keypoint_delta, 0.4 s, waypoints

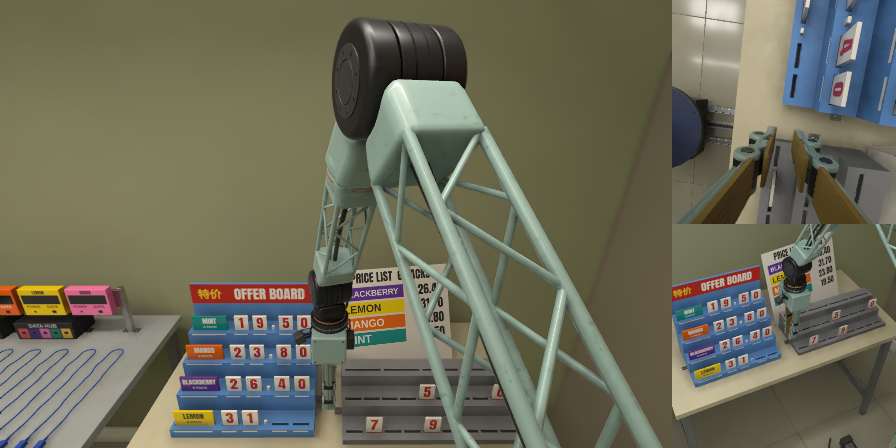R -19 713 612, -1 100 0, 0 0 100, 24. Base. Camera 858, 0 34 94, 100 0 0

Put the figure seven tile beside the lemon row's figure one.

R611535497504500499504501499 B500500500
